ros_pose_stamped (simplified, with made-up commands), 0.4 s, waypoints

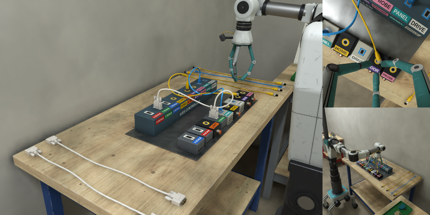R 397 -555 134, 0 2 -100, 2 -100 -2, 24, tips 0 -19 200, 16 9 199, -16 9 199. Base. Camera -22 609 532, 53 -74 -41, -82 -58 0
pose: {position: {x: 0.3969, y: -0.5552, z: 0.1343}, orientation: {x: -1.000, y: -0.010, z: 0.001, w: 0.009}}
gripper: {position: 0.0243}
thumb: {thumb_x: 0.0000, thumb_y: -0.0186, thumb_z: 0.1996}
index: {index_x: 0.0163, index_y: 0.0092, index_z: 0.1993}
middle: {middle_x: -0.0159, middle_y: 0.0090, middle_z: 0.1994}
base: {forward: 0.0000, left: 0.0000, turn_left: 0.000}

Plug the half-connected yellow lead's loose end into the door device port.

pose: {position: {x: 0.4050, y: -0.5528, z: 0.1369}, orientation: {x: -0.939, y: 0.343, z: -0.007, w: 0.014}}
gripper: {position: 0.0247}
thumb: {thumb_x: 0.0000, thumb_y: -0.0185, thumb_z: 0.1998}
index: {index_x: 0.0168, index_y: 0.0094, index_z: 0.1993}
middle: {middle_x: -0.0162, middle_y: 0.0093, middle_z: 0.1995}
